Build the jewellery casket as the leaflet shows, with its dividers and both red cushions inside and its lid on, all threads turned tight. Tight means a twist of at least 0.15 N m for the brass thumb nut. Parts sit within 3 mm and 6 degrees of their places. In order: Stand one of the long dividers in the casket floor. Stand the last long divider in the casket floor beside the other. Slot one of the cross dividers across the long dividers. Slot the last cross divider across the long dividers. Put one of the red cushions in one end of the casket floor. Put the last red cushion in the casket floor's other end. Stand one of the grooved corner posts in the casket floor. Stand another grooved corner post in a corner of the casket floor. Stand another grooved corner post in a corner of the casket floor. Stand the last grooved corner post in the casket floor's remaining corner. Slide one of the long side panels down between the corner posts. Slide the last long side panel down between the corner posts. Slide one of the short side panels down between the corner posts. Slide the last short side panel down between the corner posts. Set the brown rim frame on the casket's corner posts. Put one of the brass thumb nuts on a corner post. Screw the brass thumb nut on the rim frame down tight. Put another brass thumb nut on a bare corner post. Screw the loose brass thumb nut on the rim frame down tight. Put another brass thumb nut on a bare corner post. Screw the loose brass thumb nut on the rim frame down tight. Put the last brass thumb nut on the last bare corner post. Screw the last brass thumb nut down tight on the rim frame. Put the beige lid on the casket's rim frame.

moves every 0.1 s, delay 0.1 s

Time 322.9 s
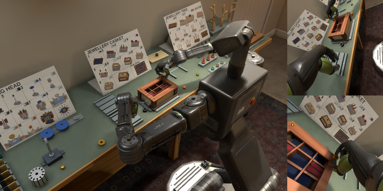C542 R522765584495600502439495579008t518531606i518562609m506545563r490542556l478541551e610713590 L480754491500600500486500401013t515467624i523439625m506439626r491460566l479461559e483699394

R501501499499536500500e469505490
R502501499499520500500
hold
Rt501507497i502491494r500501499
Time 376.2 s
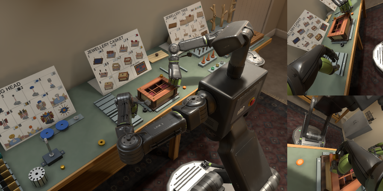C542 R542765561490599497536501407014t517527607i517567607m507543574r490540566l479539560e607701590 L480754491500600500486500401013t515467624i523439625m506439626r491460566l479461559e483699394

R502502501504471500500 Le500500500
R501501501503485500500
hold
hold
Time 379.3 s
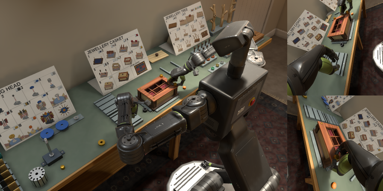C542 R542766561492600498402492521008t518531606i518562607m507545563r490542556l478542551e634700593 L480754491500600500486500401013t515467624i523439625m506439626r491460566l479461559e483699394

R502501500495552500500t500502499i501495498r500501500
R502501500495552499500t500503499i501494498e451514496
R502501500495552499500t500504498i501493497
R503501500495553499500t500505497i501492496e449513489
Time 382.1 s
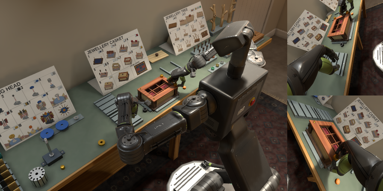C542 R543766561492600498401492508013t517527607i517567607m507543573r490541563l478539558e634691593 L480754491500600500486500401013t515467624i523439625m506439626r491460566l479461559e483699394

R500499501501486502500r500500502l501500501
R500500500501492501500r500500502
R501501499501493500500e492483498
R501501499500492500500
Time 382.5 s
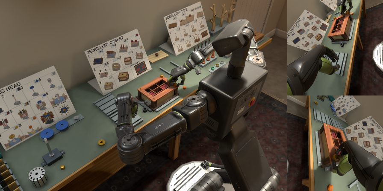C542 R542766561491600498402491484014t517527607i517567607m507543574r490541565l479539559e632685593 L480754491500600500486500401013t515467624i523439625m506439626r491460566l479461559e483699394

R501501500500492500500
R500501499501492500500
R500500499501492500500
R502500499501492500500e485477493
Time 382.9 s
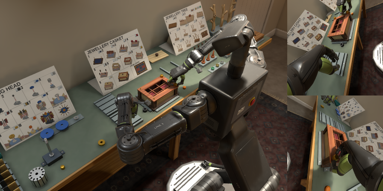C542 R542766561491600498404491473014t517527607i517567607m507543574r490541566l479539559e627676591 L480754491500600500486500401013t515467624i523439625m506439626r491460566l479461559e483699394

R502501500501492500500e488482494
R500501500501493501500e495495498
R499501500501493501500
R501502500501490500500
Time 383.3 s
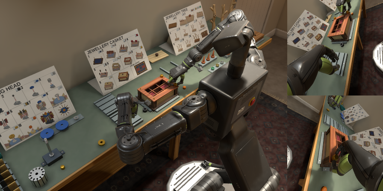C542 R542765561491600498408491462014t517526607i517567607m507543574r490541566l479539559e626675591 L480754491500600500486500401013t515467624i523439625m506439626r491460566l479461559e483699394

R503502502502482500500e524548509
R503501501503475500500e516549506
R503501500503473501500e505540503
R501500500503467501500
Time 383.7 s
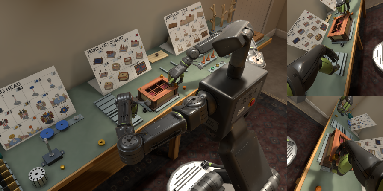C542 R543766561491600498426492433014t517526607i517567607m507543574r490541566l479539559e632694593 L480754491500600500486500401013t515467624i523439625m506439626r491460566l479461559e483700394

R501501500505458501500
R501502499505450501500e463511499
R501502498505448501500
R501501499506448501500e453501494
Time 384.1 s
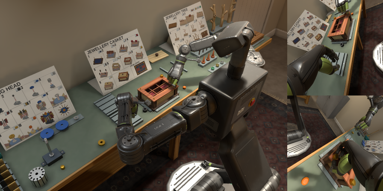C542 R543765561490599498486496401014t517526607i517567607m507543574r490541566l479539559e619701593 L480754491500600500486500401013t515467624i523439625m506439626r491460566l479461559e483699394

R502502499506448500500
R501501500506453500500e457494490
R501502500505462500500
R501501501504475500500
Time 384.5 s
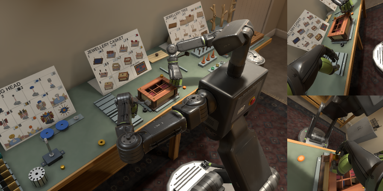C542 R543766561490600497546502411014t517526607i517567607m507543574r490541566l479539559e603700589 L480754491500600500486500401013t515467624i523439625m506439626r491460566l479461559e483698394

R502501500502489500500
hold
hold
hold
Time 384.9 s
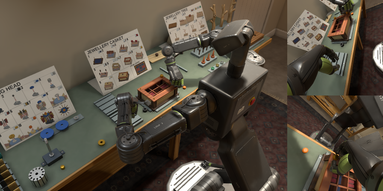C542 R543766561491600498560504420014t517526607i517567607m507543574r490541566l479539559e601700588 L480754491500600500486500401013t515467624i523439625m506439626r491460566l479461559e483698394

hold
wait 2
R502500500500501500500t500505500i500495501
R502499499499504500500
R501499499498513500500i500495500
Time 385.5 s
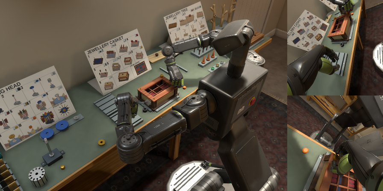C542 R543765561491600498559504419010t517529607i517565608m507543574r490541566l479539559e601700589 L480754491500600500486500401013t515467624i523439625m506439626r491460566l479461559e483698394

R501500500498524500500t500498499e518498506
R502501500497537500500t501501498i501496498m500500499
R502500500495547500500t501506497i501493497m500500497r500500497l500500498e541500510
R501500501494551500500t501509496i502491495 Le500499500
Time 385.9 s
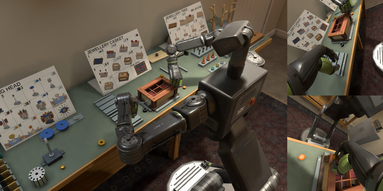C542 R543765561491600499520500402009t517529606i518562608m507543574r490541566l479539559e613700592 L480754491500600500486500401013t515467624i523439625m506439626r491460566l479461559e483699393

R501500501494552500500m500500497r500500497l501500497
R500500501495552500500m500500497r500500497
R500500501495550500500t501507497m500500497l501501498
R501500500495540500500m500500497r500500497l500500498e525485499
